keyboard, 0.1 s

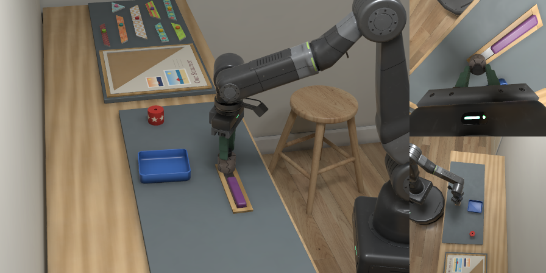R 70 968 1449, 0 100 1, -37 1 -93, 36. Camera 1047, 1 54 84, 100 -1 0

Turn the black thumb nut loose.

> r1 e12
